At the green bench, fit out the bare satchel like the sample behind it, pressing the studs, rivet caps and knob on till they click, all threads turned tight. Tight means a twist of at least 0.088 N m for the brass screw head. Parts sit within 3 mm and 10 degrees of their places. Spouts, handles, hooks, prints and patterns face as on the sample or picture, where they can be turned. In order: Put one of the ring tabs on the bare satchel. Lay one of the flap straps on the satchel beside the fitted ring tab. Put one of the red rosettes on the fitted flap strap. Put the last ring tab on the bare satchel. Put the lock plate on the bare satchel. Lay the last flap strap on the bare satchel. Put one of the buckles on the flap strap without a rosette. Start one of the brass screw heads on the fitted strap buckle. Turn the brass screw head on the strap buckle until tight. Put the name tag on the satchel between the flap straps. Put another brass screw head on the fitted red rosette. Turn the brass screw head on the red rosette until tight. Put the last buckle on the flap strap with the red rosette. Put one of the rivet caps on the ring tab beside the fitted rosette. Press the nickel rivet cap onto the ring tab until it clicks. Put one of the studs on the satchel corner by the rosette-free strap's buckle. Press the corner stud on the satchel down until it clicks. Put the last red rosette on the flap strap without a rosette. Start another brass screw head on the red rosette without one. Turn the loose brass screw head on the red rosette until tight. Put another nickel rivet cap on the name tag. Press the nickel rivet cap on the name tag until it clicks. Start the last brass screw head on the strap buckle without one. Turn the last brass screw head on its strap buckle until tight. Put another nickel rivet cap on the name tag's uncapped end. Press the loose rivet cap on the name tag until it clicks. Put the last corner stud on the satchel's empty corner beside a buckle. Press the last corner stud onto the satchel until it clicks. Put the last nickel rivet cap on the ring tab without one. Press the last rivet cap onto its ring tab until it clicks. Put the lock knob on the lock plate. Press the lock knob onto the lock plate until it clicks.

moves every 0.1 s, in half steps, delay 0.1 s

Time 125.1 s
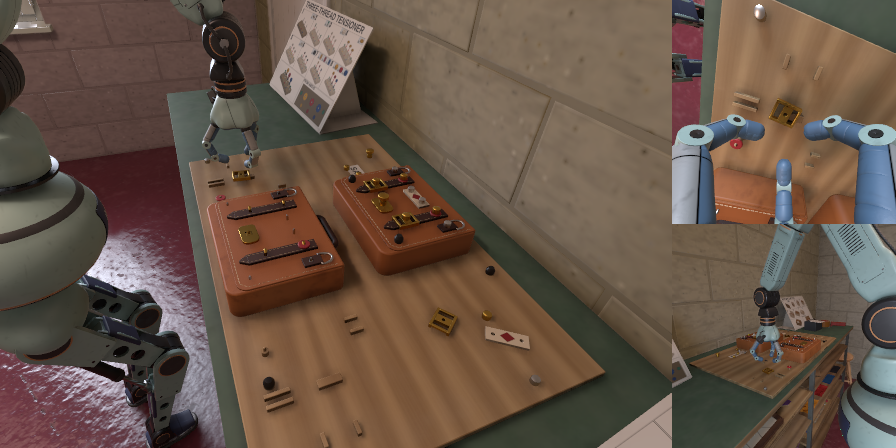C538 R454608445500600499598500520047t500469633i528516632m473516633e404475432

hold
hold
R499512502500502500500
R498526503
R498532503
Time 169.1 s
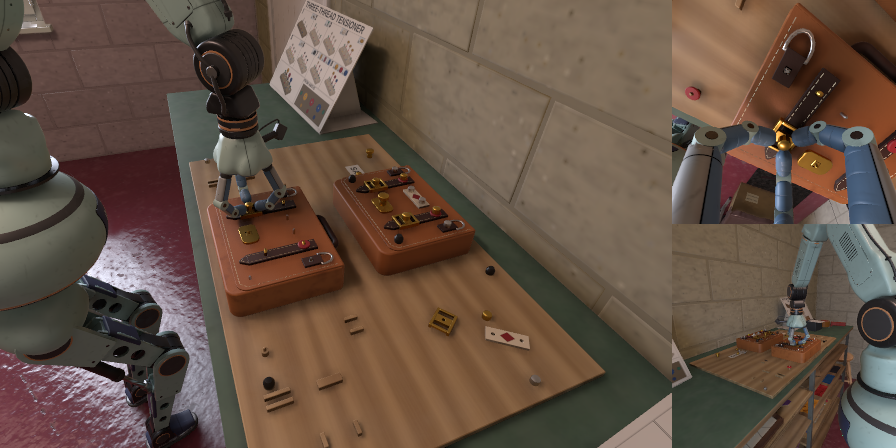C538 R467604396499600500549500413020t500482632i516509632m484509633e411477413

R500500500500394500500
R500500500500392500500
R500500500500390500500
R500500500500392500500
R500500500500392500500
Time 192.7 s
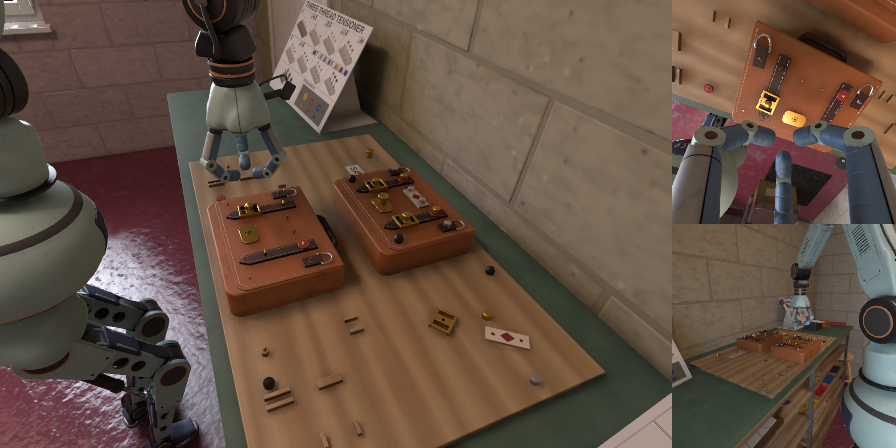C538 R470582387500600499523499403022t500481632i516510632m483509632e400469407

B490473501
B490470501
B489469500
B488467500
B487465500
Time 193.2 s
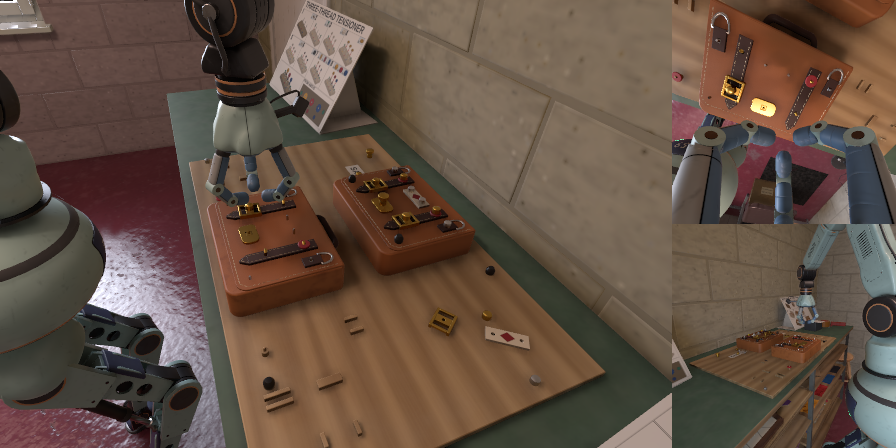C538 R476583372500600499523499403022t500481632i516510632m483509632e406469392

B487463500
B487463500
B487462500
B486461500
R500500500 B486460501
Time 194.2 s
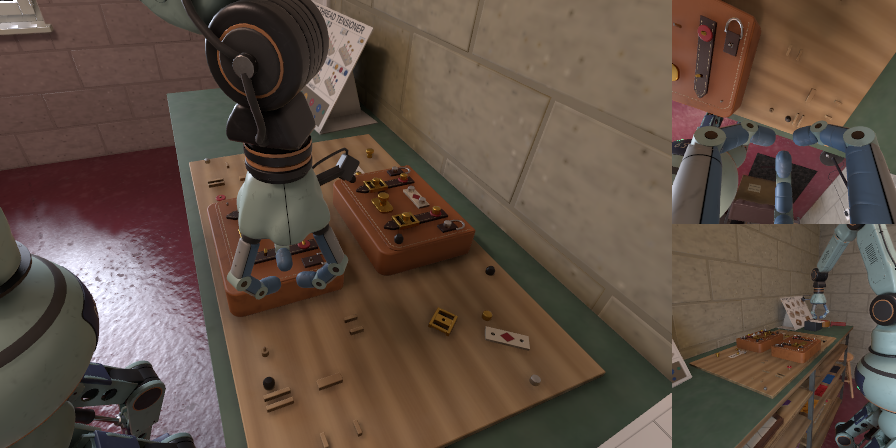C538 R492582331500600499523500403022t500481632i516510632m483509632e421469351

B487464500
B488465501
B488467501
B489469500
B490471500
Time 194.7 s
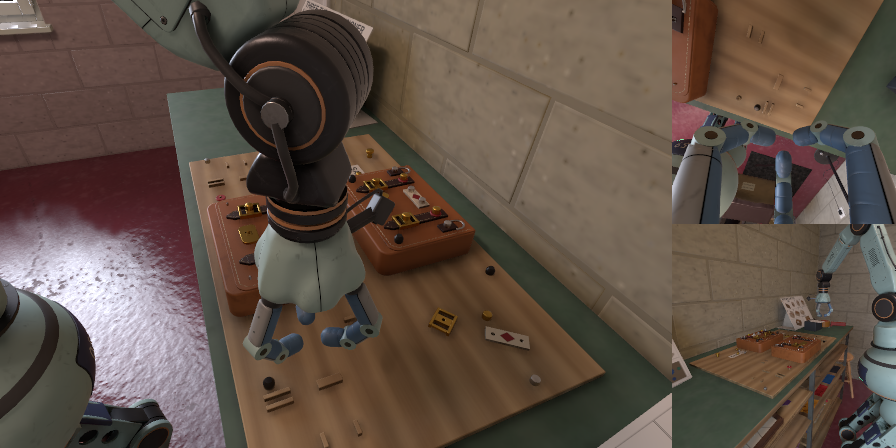C538 R499582312500600499523500403022t500481632i516510632m483509632e429469333

B491473500
B491476500
B492479500
B493481500
B495484500
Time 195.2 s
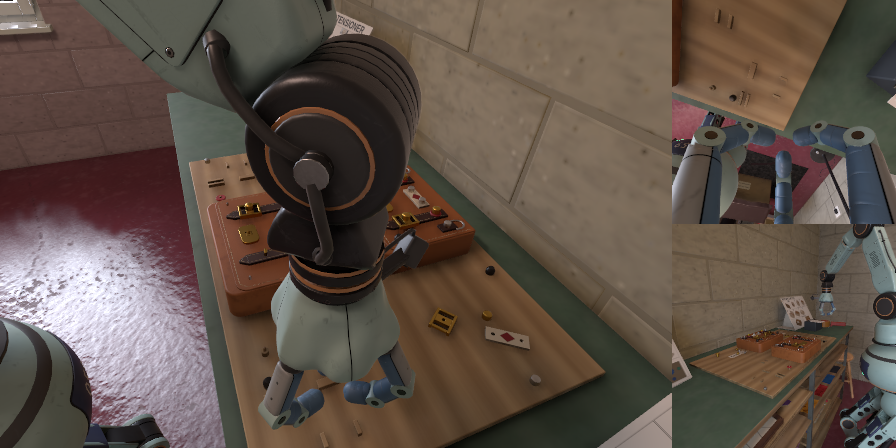C538 R504582298500600499523500403022t500481632i516510632m483509632e435469317

B496487500
B497491500
B498494500
hold
hold
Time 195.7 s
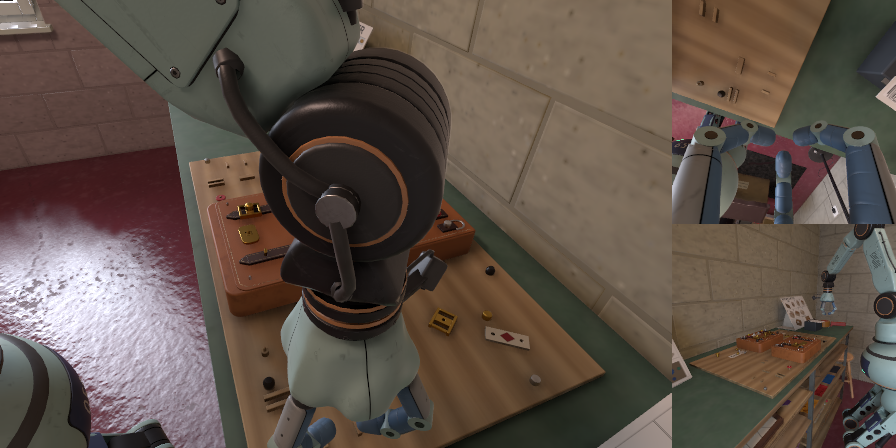C538 R506582294500600499523500403022t500481632i516510632m483509632e437469312

hold
hold
hold
R513506509500504500500t500497500i502501500m498502500
R530512520500506500500t500490500i508505500m492505500
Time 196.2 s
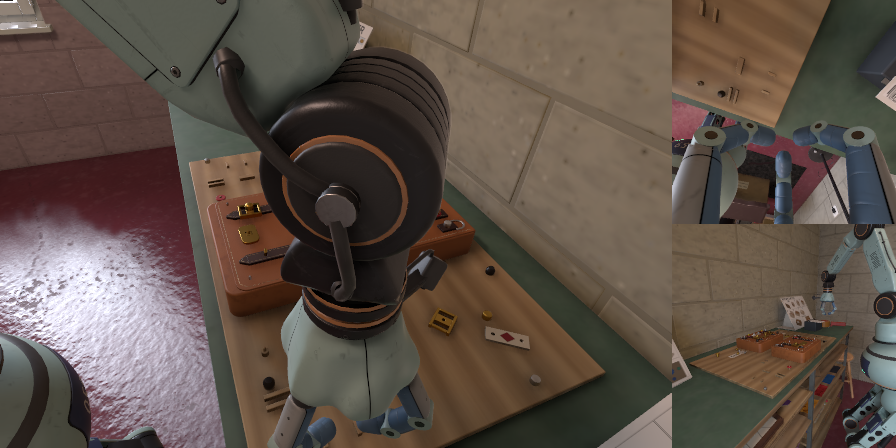C538 R506583294500600499523499403022t500481632i517510632m483509632e436469312

R546520532502510501500
R558526540503514499500i506503500
R571532549503516499500
R579534555503518499500
R581534556503518499500
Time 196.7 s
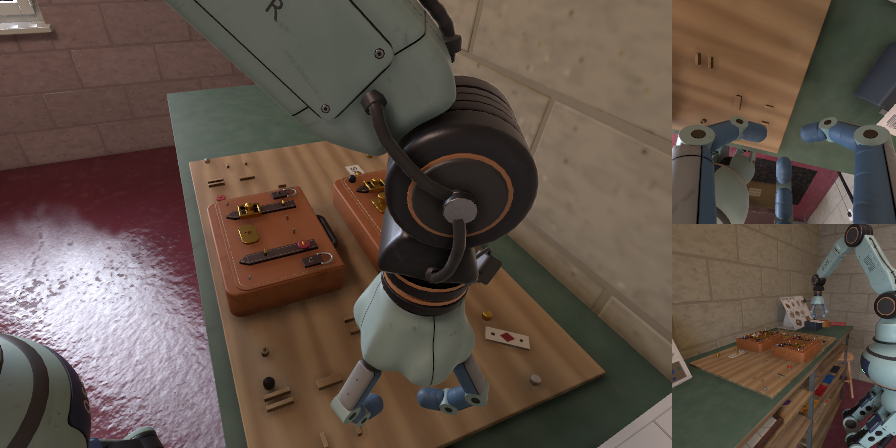C538 R521589305499600501511501401041t500471632i524514633m475514632e448475314

R582536557503518499500
R582536557502520497500
R584536558502520497500
R582534557504518498500
R582536557504518498500
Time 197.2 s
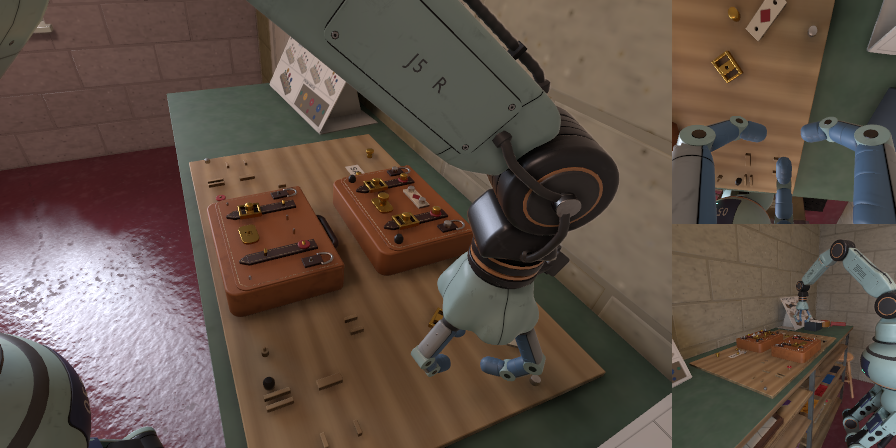C538 R545600322499600503491503400041t500471632i525514633m475514632e469494319

R583536555504518498500
R582536554502518497500
R572530550502518497500
R559526541502516497500
R543518530501512498500
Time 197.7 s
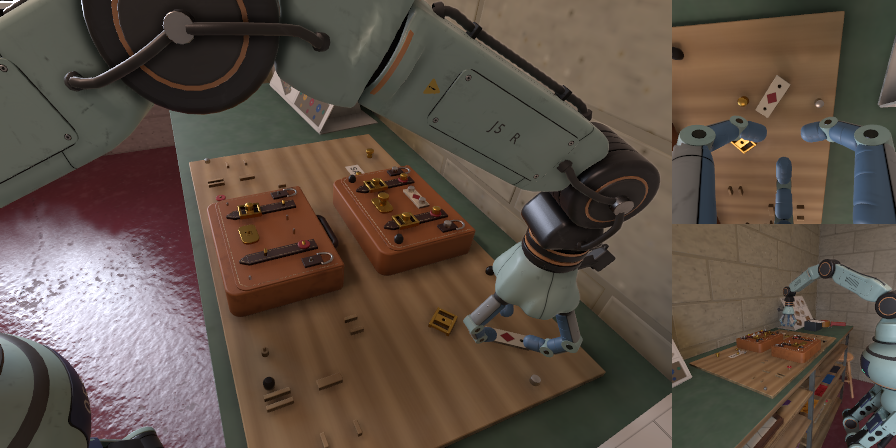C538 R565609336501600505475505403041t500471632i525514633m475514632e482515324

R529512518501508498500
R515506510501504498500
R505502503
hold
hold
R501512503
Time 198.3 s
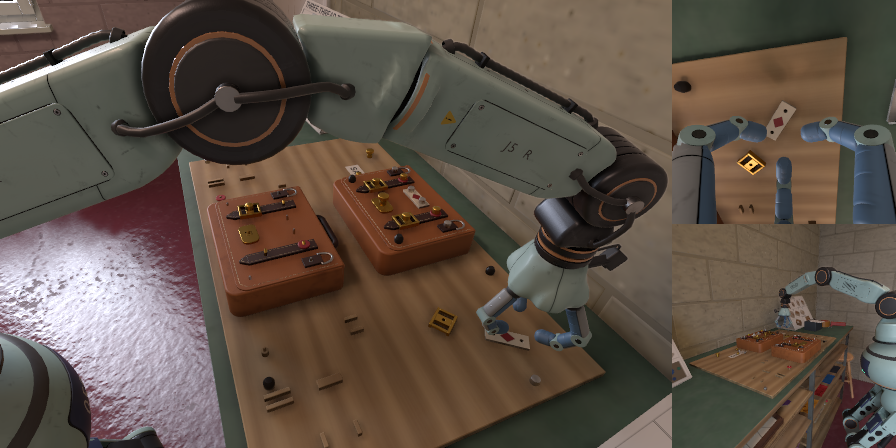C538 R568611339502600505472505404041t500471632i525514633m475514632e485521325

R499526504
R498534506502502501500
R499532504
R501532503
R499530502
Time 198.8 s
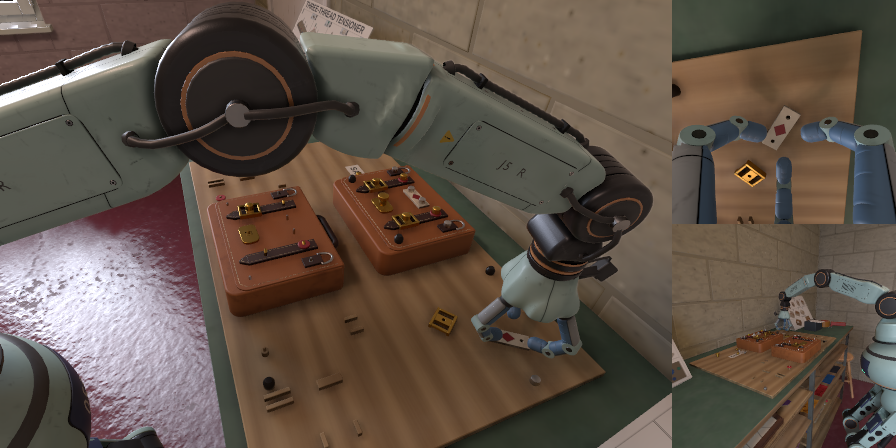C538 R568618340501600506471506405041t500471632i525514633m475514632e486525326

R499522502
R500514500
R500508500
hold
hold
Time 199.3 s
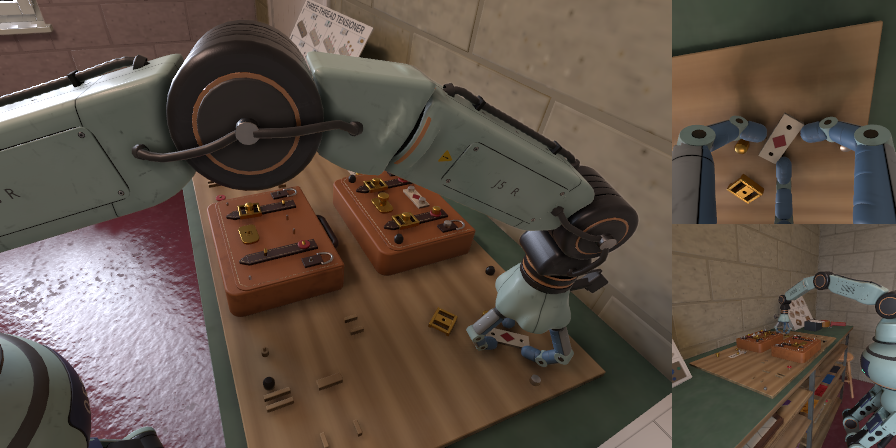C538 R568622340501600506471506405041t500471632i525514632m475514632e486527326

Rt500503502
Rt500502503
Rt500503503
Rt500504501
Rt500505500
Rt500505500
hold
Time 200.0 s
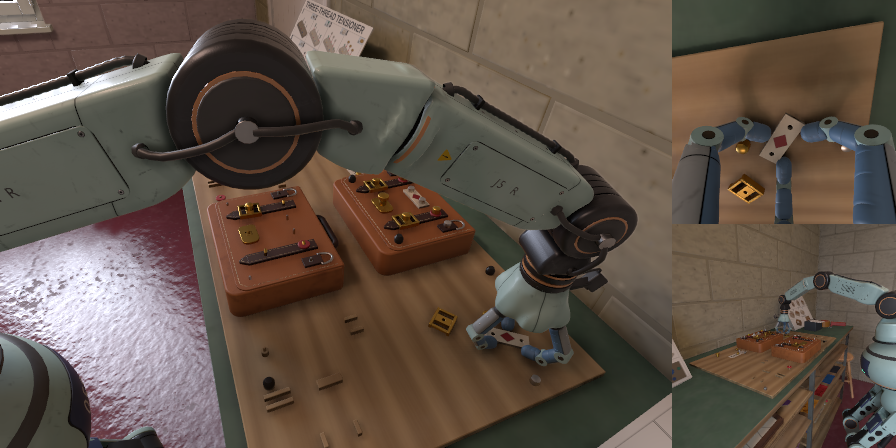C538 R568622341502600506471506405038t500476635i525514632m475514632e486527326

Rt500503500
hold
Rt500502500
hold
hold
R499502497501500498500
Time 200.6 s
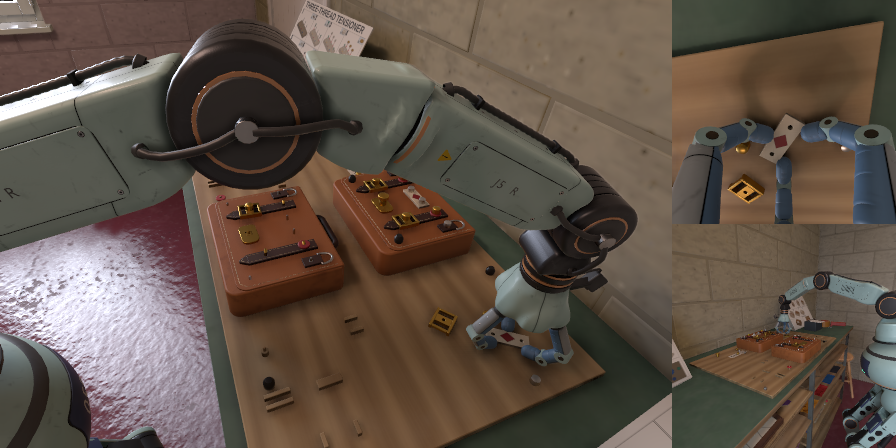C538 R568622341502600506471506405036t500479635i525514632m475514632e486527326

R499502497504500498500
hold
Rt500502500
Rt500503500
Rt500504500
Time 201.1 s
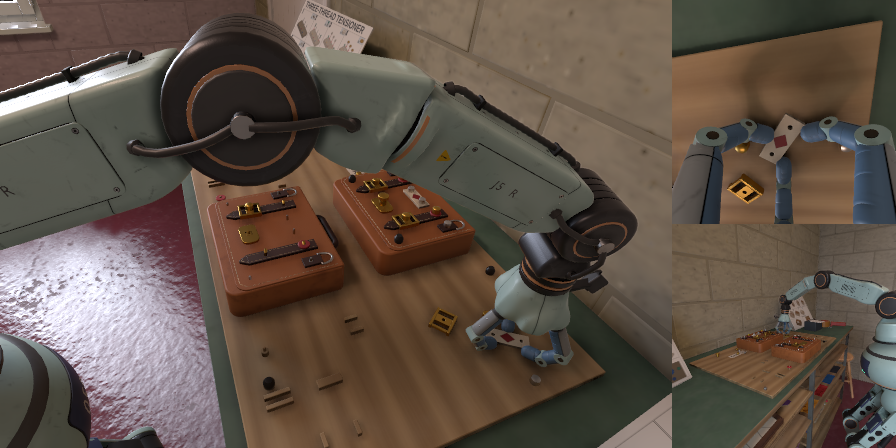C538 R568622340503600508471508405035t500479635i525514632m475514632e486526325

Rt500503500
hold
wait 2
R500500500503500499500
R502500501507500497500
hold
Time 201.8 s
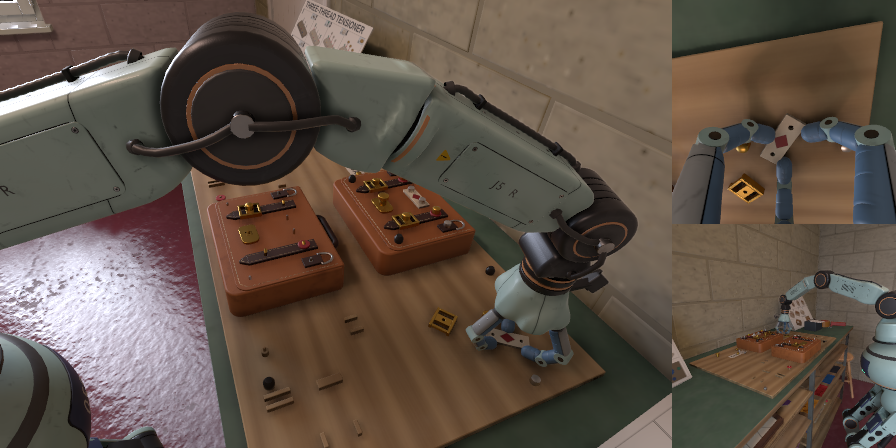C538 R568622341503600509471510405035t500481636i525515632m475515632e486525325

R500500500503500499500t500503499
hold
Rt500504500
hold
hold
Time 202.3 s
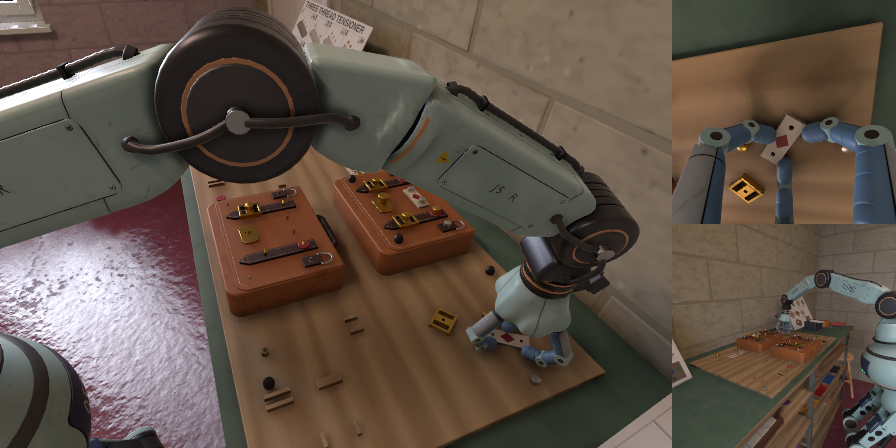C538 R568621341504599511471512405035t500482636i525515633m475515632e486524324

R500498500
R500494500
R500490500
R500484500
R499478502500498500500t500503499
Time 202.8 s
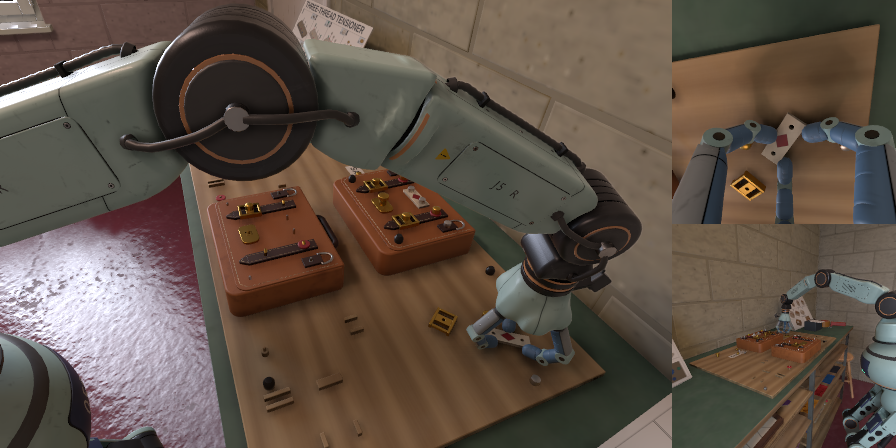C538 R568620341504599511471512405034t500483637i525515633m475516633e486523324

R492466504500490500500t500504499
R480454511499478502500
R456456525497464501500
R450470531497464501500
R470486518
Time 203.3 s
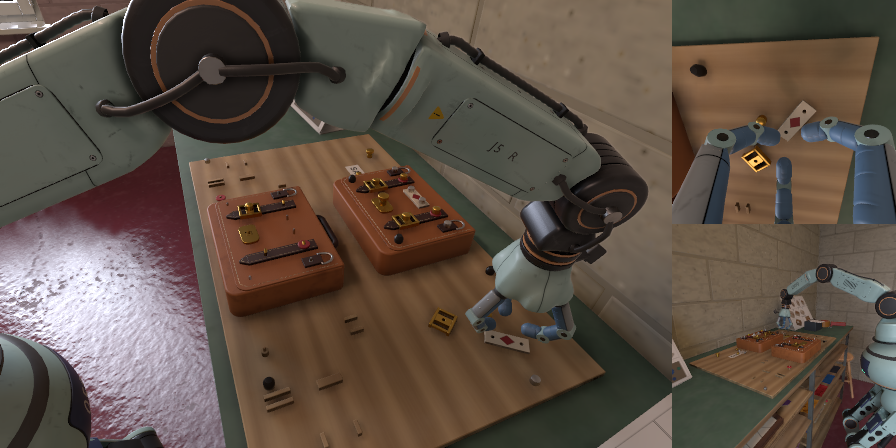C538 R563611343502599511486511402031t500487636i525514633m475515632e482515326

R492498504500494500500
hold
hold
R504502498499488502500t500497499i495497500m505497500
R511504495497472501500t500489497i496498500m504498500
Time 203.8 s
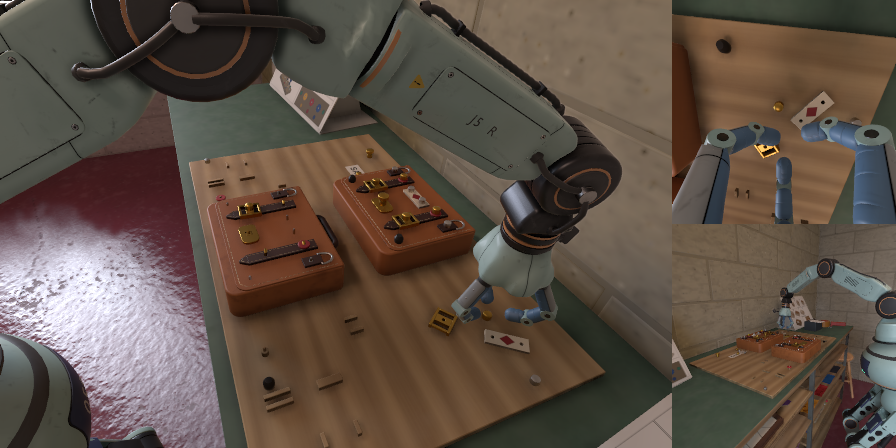C538 R560609346501599511496511401031t500487636i525514633m475514632e480512327

R515506493496458502500t500489497
R512506494495446504500
R513506495492434504500
R512506496491428503500
R512506496492426502500
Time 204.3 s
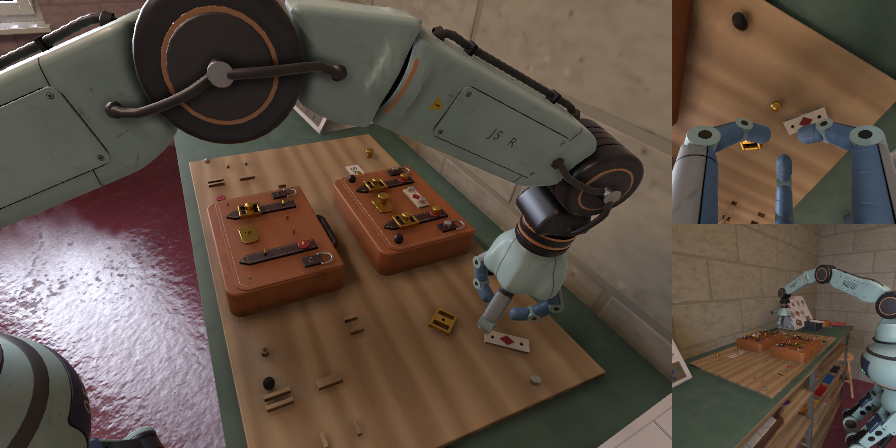C538 R563611344494600504543506410033t500475633i521512633m479512632e484522328

R511506495493424500500
R512506494491424499500
R512506494489424498500
R511506495491424496500
R511506495493424495500
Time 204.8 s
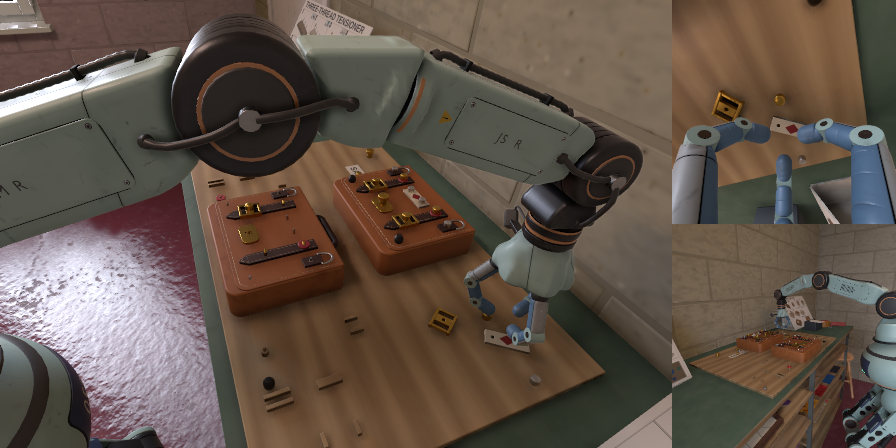C538 R566612342496600492591500459033t500475633i521512633m479512632e485526331

R509504494493424495500
R509504494493426493500
R509506494494426491500
R510506492496426492500
R510506490497432493500
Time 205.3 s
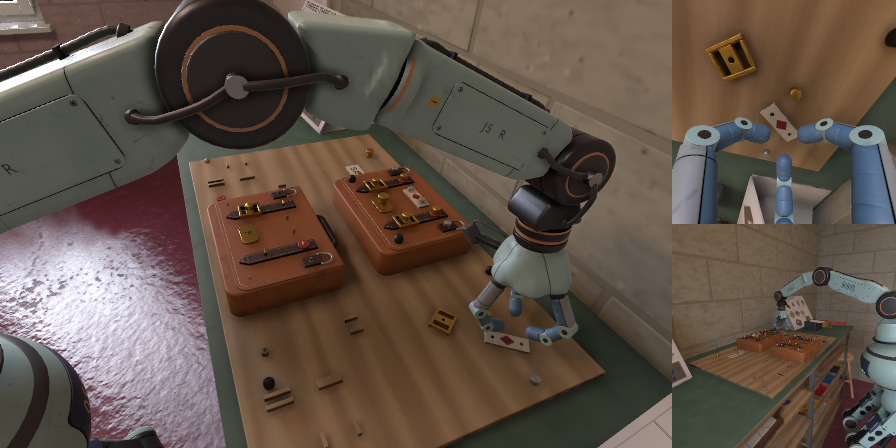C538 R569614341508599488597495522033t500475633i521512633m479512632e483521332

R511504491497438493500
R510506492499450494500
R509504494501466496500
R505504496499482497500
hold
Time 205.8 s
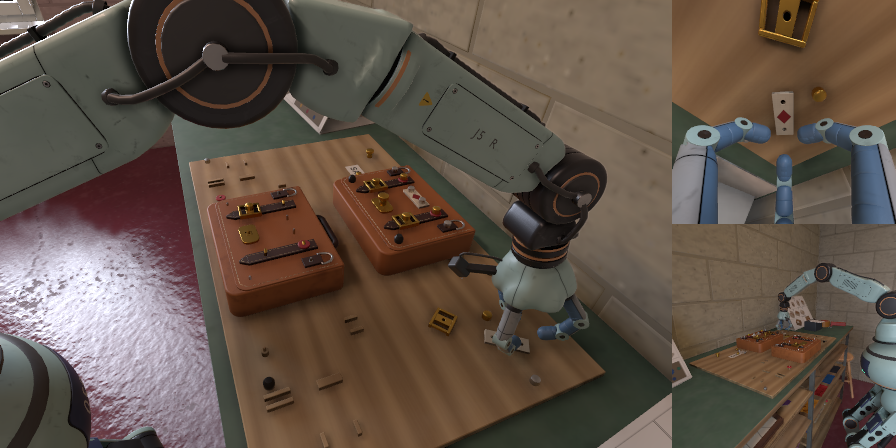C538 R572615339518598493574491567033t500475633i521512633m479512632e482516329

hold
R500500500
R500502500
R502510501
R502518501
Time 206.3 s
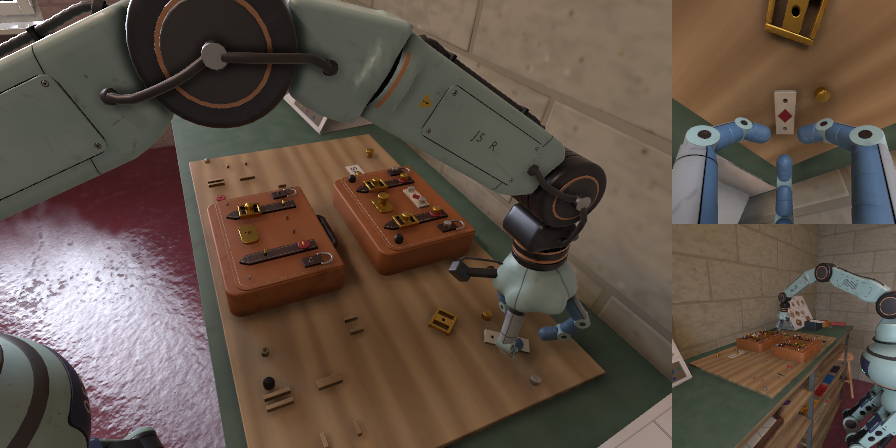C538 R572616339519598494572491569033t500475633i521512633m479512632e482516329

R502524501
R502522501500502500500
R500518500
R500514500
hold
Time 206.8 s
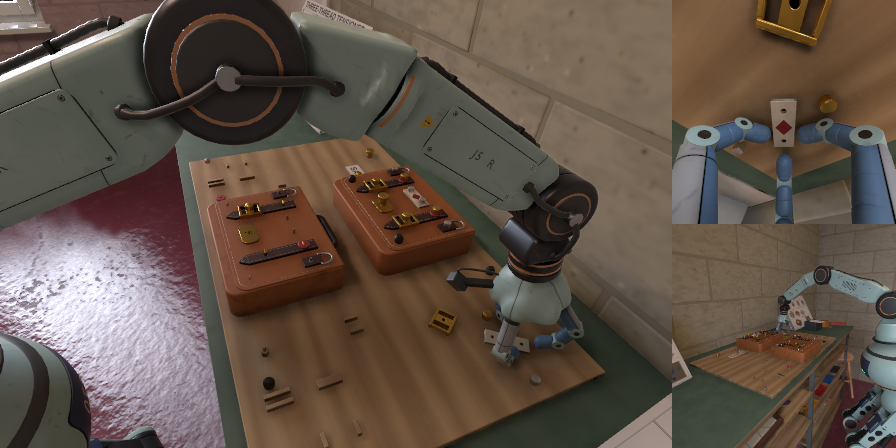C538 R572621339519598493573491568033t500475633i521512633m479512632e483520330

hold
Rt500506500i496497500m504497500
hold
Ri496497500m504497500
Rt500503500i496498500m504498500
R500502500t500498500i499500500m502499500
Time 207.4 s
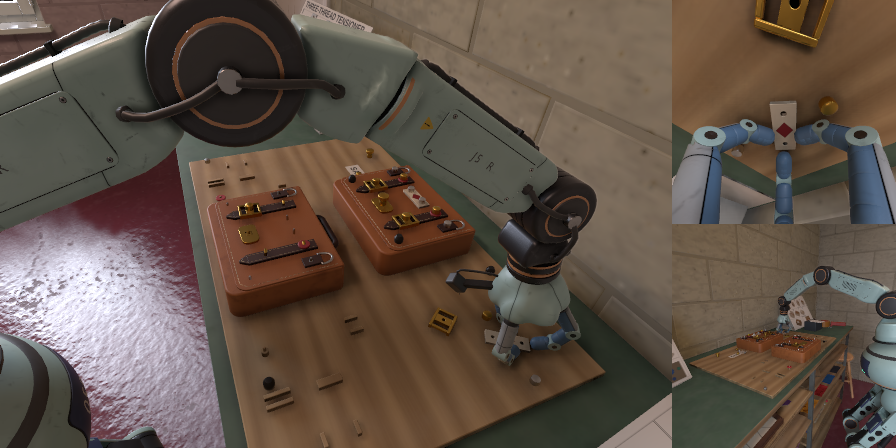C538 R572621339519598493573491568024t500480633i518510633m482510632e483520330

Rt500500498i497498498m502499498
Rt500503498i495496497m504498497
Ri496497497
Ri496496498
hold
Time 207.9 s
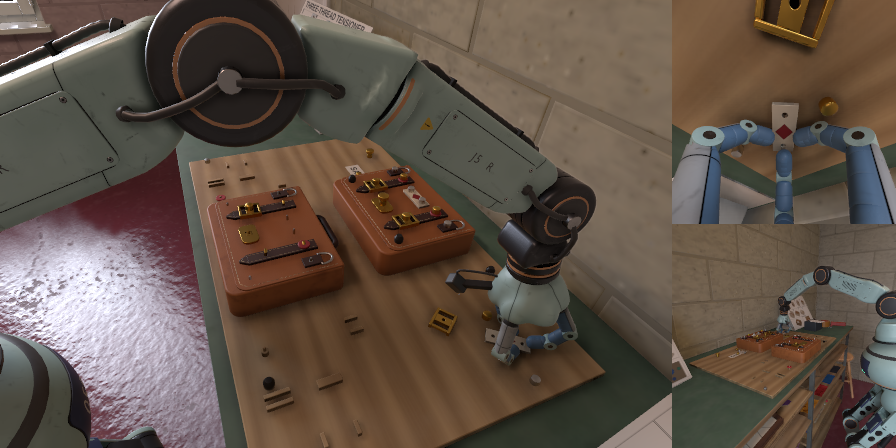C538 R572622339519598493573491568019t500481632i516510632m487507630e483520330

R502502501t500503499
hold
hold
hold
hold
hold
